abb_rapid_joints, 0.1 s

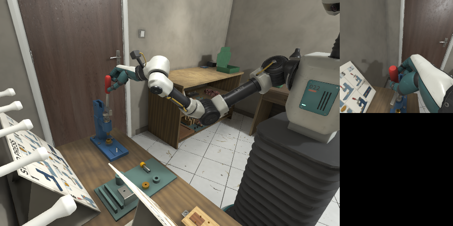R joints 47 26 85 -26 -76 82, 619 -543 337, 66 -27 -70, 0 -93 36, 8, tips 15 31 124, 15 63 126, 7 45 62, -10 43 56, -22 42 51. Torso joints 292. Base. Camera 845 147 559, -56 -71 -42, -80 60 7
MoveAbsJ [46.5,26.4,84.7,-26.2,-76.0,81.9], vmax, fine, tool0;
g_MoveTo 7.9;
Set_thumb [14.9,30.9,124.4];
Set_index [15.1,62.6,125.6];
Set_middle [6.6,45.0,62.5];
Set_ring [-10.0,43.1,55.8];
Set_little [-21.9,41.8,50.7];
Set_torso [292.2];
Set_base [0.0,0.0,0.0];

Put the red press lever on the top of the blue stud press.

MoveAbsJ [47.7,27.5,80.7,-25.9,-73.8,81.9], vmax, fine, tool0;
g_MoveTo 0.0;
Set_thumb [17.2,51.2,117.4];
Set_index [18.2,42.5,118.4];
Set_ring [-10.2,43.3,55.7];
Set_little [-21.5,41.8,50.7];
Set_base [0.0,0.1,0.0];
